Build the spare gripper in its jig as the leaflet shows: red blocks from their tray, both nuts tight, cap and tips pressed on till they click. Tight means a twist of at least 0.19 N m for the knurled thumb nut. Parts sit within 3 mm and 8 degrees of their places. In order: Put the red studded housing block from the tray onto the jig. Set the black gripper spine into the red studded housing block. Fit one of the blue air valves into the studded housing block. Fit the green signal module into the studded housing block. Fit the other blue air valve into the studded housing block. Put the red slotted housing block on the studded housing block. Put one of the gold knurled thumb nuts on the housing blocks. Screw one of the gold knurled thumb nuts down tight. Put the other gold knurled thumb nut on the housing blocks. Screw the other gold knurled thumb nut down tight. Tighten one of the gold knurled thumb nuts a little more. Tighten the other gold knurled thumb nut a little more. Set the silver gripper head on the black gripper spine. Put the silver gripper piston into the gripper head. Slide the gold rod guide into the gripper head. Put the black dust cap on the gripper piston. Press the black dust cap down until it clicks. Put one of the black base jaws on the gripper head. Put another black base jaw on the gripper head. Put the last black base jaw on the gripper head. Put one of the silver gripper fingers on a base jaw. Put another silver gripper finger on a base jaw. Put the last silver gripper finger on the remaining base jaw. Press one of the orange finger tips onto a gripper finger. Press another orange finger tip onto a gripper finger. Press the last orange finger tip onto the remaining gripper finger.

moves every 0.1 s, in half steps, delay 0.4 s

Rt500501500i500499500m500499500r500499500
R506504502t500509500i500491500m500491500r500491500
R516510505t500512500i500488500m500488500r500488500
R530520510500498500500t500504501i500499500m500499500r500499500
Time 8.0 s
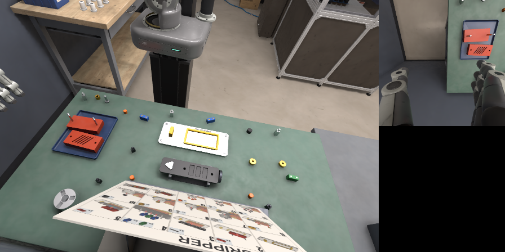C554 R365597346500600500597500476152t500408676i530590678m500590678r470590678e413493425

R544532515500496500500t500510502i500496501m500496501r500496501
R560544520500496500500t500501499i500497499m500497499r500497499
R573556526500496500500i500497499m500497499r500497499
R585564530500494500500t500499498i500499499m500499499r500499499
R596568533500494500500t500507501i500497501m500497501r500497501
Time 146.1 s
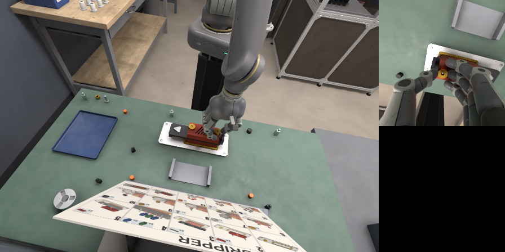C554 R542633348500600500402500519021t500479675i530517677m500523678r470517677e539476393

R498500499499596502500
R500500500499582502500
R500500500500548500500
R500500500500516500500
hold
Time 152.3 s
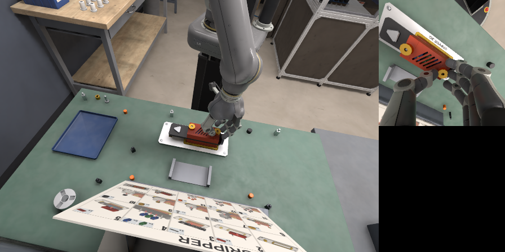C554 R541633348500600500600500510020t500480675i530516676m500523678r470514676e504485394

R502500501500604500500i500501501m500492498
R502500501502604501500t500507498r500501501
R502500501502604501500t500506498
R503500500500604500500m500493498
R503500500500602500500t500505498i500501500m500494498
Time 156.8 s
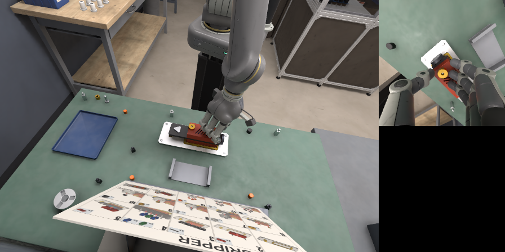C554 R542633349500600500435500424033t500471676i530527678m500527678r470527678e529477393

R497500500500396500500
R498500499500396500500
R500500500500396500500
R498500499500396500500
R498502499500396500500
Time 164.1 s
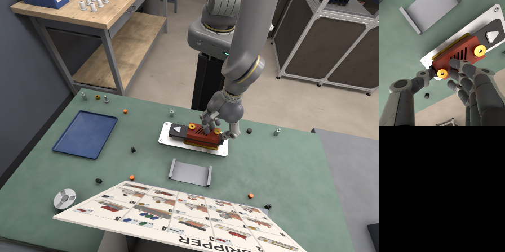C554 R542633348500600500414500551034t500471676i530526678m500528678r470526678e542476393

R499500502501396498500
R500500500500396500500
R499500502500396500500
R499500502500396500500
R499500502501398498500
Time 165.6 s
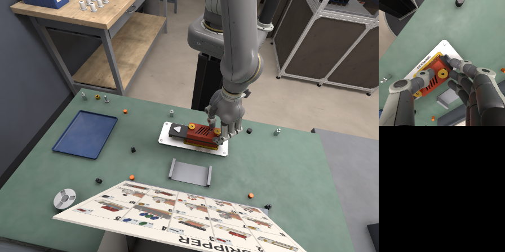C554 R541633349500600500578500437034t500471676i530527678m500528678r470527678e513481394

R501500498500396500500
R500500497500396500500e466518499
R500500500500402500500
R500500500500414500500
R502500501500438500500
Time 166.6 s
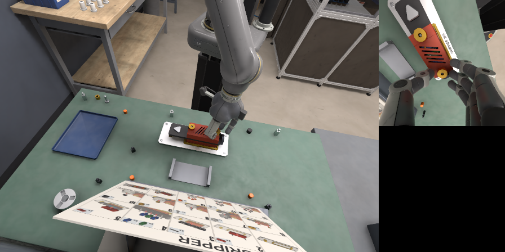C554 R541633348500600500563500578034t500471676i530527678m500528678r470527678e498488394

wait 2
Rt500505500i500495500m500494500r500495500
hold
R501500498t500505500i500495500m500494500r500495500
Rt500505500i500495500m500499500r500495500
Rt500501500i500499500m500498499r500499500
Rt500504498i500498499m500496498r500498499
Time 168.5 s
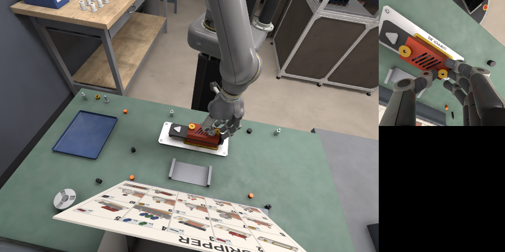C554 R541633348500600500599500516020t500480675i530514676m500523679r470515676e503485394

R502500501500602500500i500501501m500490497
R502500501500604500500t500506498
R502498501502604501500
R502500501502604501500t500506498
R500500500500604500500t500505498i500501500m500491497r500501500
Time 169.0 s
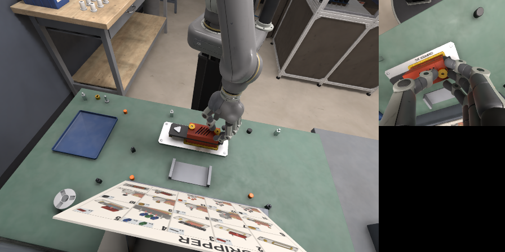C554 R541633349501600500559500420020t500479675i530515677m500523679r470515676e513481393

R501500498500602500500t500505499m500491498r500501501e529492502
R501500498500602500500
R501500498500604500500
R503500500499604502500t500506498
R500500500500602500500
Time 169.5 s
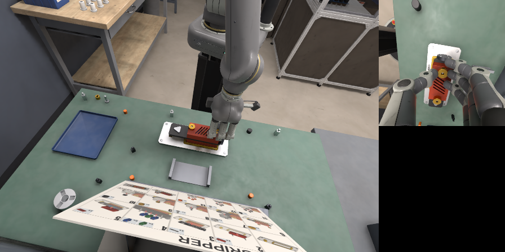C554 R542633349500600500465501406021t500479675i530515677m500523679r470516677e523478393

R501500498500602500500t500505499m500492498
R501500498500604500500t500504499e528498499
R501500498500604500500i500501501r500501500
R498500499500602500500t500503499m500493498
R498500499502602501500
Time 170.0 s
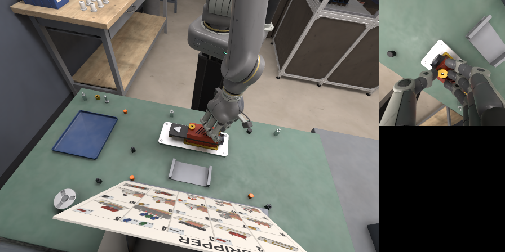C554 R542633348500600500405500469021t500479675i530516677m500523679r470516677e533477393

R498500499502604501500t500502499i500501500
R498500499500604500500r500501500
R498500499499598502500
R500500500499586502500e526502499
R500500500500560500500t500504499i500499500m500492498
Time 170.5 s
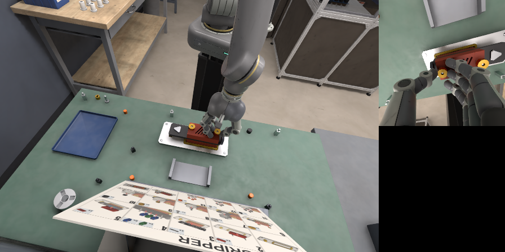C554 R542633348500600500430500571021t500478676i530517677m500523679r470517677e541476393

R500500500500526500500m500492497r500499500
R501500498500506500500t500505499
hold
Rt500504499
R500500500500500500500t500501499m500496499
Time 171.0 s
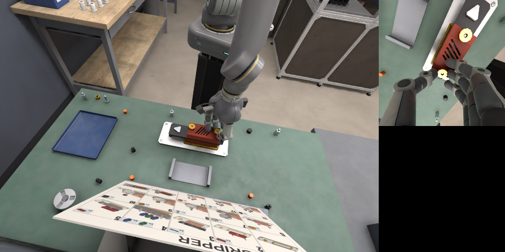C554 R542633348500600500478500598021t500478676i530517677m500522679r470518677e547476393

R500500500500504500500t500499500m500499500
R500500500500506500500t500498500i500502500m500501500r500502500
R500500500500506500500t500497500i500503500m500503500r500504500
R500500500500488500500t500496500i500505500m500504500r500505500
R502500501500452500500t500494500i500508500m500505499r500507500
R502500501500422500500i500508500m500502499r500507500
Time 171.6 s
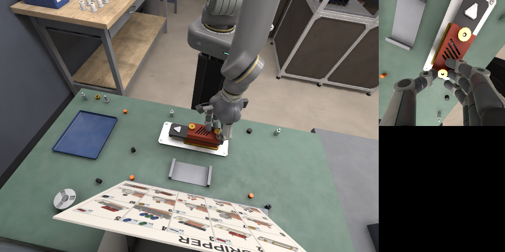C554 R542633348500600500481500598023t500478676i530517677m500524679r470517677e547476393

R499500502500406500500i500506501r500505501
R499500502500398500500t500498500r500503501
R502500501500396500500m500499500
R502500501500396500500
R500500503500396500500
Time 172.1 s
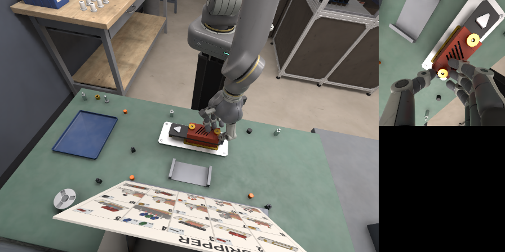C554 R542633348500600500442500582033t500472676i530525677m500528678r470525677e543476393

R500500503500396500500e459502501
R499500502500396500500
R497500500501396498500
R499500502501396498500
R499500502500396500500
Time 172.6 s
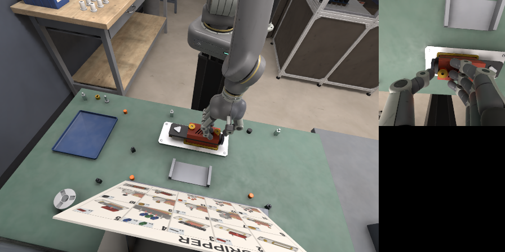C554 R542633348500600500400500495033t500471676i530527678m500527678r470527678e534476393

R499500502500396500500
R499500502500396500500
R498500499500398500500
R498500499500396500500
R497500500501396498500
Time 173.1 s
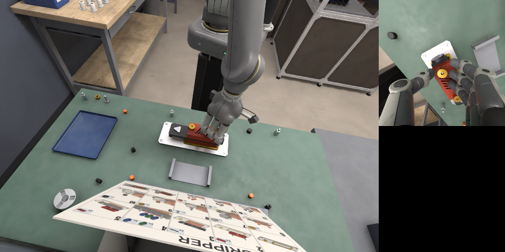C554 R542633349500600500451500413033t500471676i530527678m500527678r470527678e524478393

R497500500501396498500e454514501
R498500499500396500500
R498500499500396500500
R501500498500396500500
R498500499500396500500
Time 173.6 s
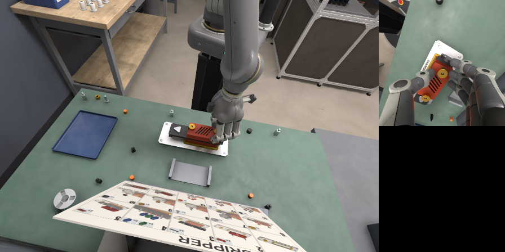C554 R541633349500600500547500412033t500471676i530527678m500527678r470527678e514480394

R498500499500396500500e463518499
R501500498500396500500
R501500498500396500500
R501500498500402500500
R501500498500412500500
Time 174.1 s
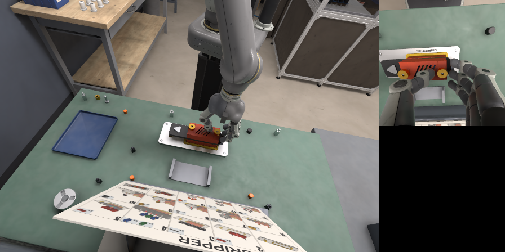C554 R541633348500600500600500492033t500471676i530527678m500527678r470527678e504484394

R500500500500438500500
R500500500500472500500
hold
hold
hold
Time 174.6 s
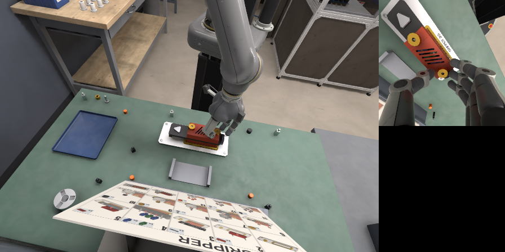C554 R541633348500600500568500574033t500471676i530527678m500527678r470527678e498488394

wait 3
Rt500505500i500495500m500495500r500495500
R502500501
Rt500505500i500494500m500494500r500495500
Rt500505500i500495500m500495500r500495500
Rt500501499i500499499m500499499r500499499
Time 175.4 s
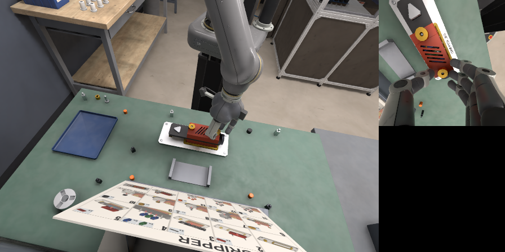C554 R541633348500600500563500578032t500471676i530526678m500526678r470526678e498488394

Rt500505498i500498499m500497498r500498499
Rt500509496i500497498m500494497r500497498
Rt500511496i500495499m500492498r500495499
R500500500500518500500t500511497i500495499m500491498r500495499
R499498502500550500500e508494503
R500498503500576500500i500498499m500490497r500498499
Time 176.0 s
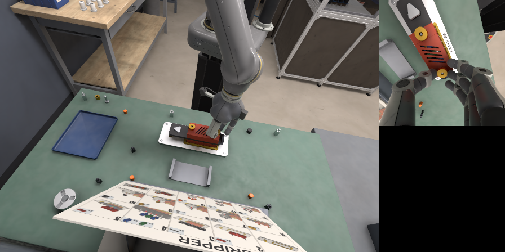C554 R541633348500600500563500578022t500478675i530520677m500523678r470520677e498488393

R500500503500594500500i500498500m500489497r500498500
R500500503500602500500
R500500503500604500500t500508497
R500500503500604500500t500507497i500501500m500491497r500501500e528486499
R502500501500604500500t500506498m500492498
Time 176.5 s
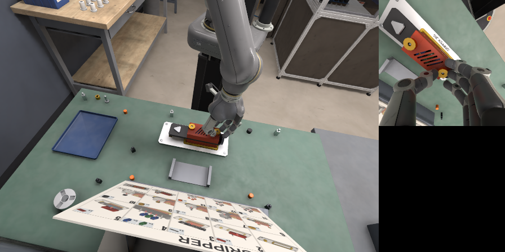C554 R541633348500600500597500526020t500480675i530514676m500523678r470514676e501486394

R502500501500604500500t500505499r500502501
R502500501500604500500i500501501m500491498
R502500501500604500500t500505499
R502500501500604500500
R502500501500602500500t500504499i500501500m500493498
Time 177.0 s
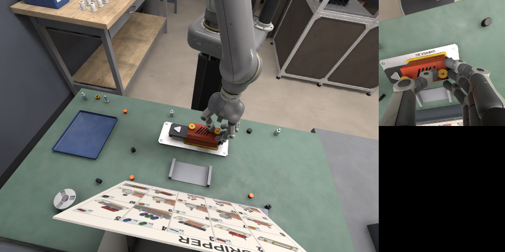C554 R541633349500600500580500440021t500479675i530515676m500523679r470515676e510482394

R502500501500604500500t500503499m500494498r500501500e530492500
R503500500500604500500t500502499i500502500
R503500500500604500500r500502500
R503500500500604500500t500501499
R500500500500602500500t500503499m500493498
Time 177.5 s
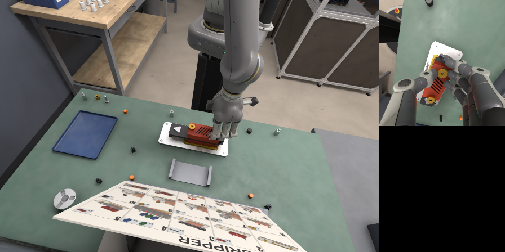C554 R542633349500600500483500401021t500479676i530516677m500523679r470516677e520479394

R500500500500604500500t500504499i500499500m500492498r500499500
R500500500500604500500t500506499i500498500r500498500
R500500500500602500500t500506498m500491497
R500500500502602501500e528498499
R500500500502604501500t500504499m500493498
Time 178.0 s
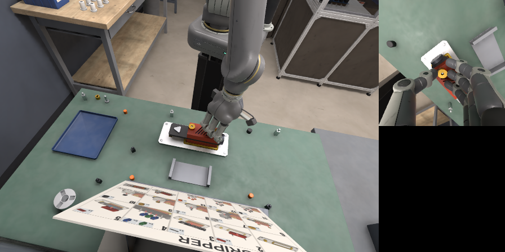C554 R542633349500600500412500452021t500479675i530517677m500523679r470518677e530477393

R500500500500604500500t500503499i500501500
R500500500499602502500t500502499r500501500
R500500500500602500500m500494498
R500500500500598500500
R500500500502588501500m500493498
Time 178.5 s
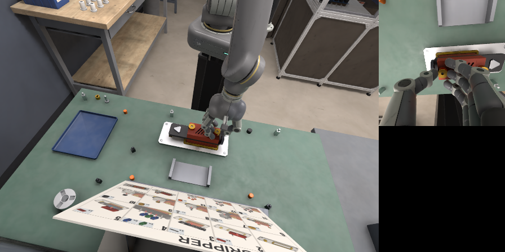C554 R542633348501600500417500556021t500479676i530516677m500523679r470516677e539476393

R500500500502562501500t500504499e517502500
R500500500500528500500m500492498r500499500
Rt500505499i500499500
hold
R501500498
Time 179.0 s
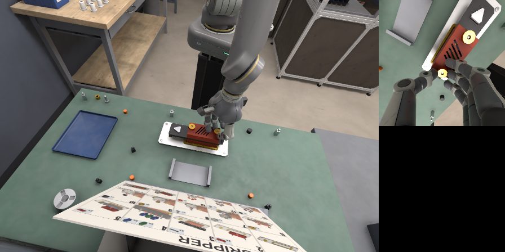C554 R542633348500600501476500597021t500478675i530517677m500523679r470517677e547477393

Rt500502499m500496499
R500498500t500499500i500501500m500499500
Rt500498500i500502500m500501500r500502500
Rt500497500i500504500m500502500r500504500
R500496500500498500500t500496500i500505500m500504499r500505500
R500490500500496500500t500494500i500508500m500506499r500508500
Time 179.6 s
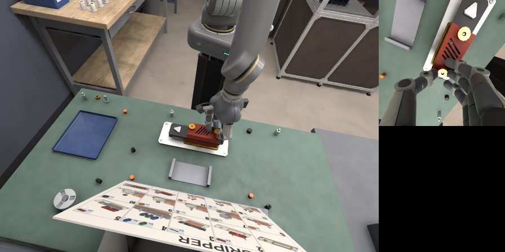C554 R542633348500600500479500598021t500479676i530516677m500523679r470516677e546476393

R500484500500488500500i500508501m500503499r500507501
R500482500500478500500m500501500r500506501
R500482500500464500500t500498500m500499500
R499482502500448500500
R499484502500432500500
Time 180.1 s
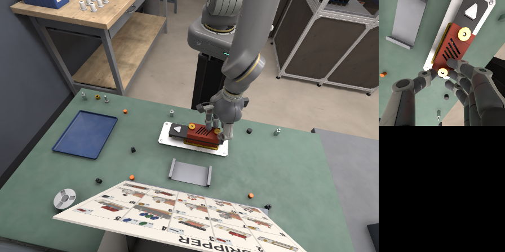C554 R542631348500600500475500597033t500473676i530524677m500529678r470523677e546475395

R500490500500420500500r500501500
R500496500500412500500
R500500500500408500500
R500500500500408500500
R500500500500408500500
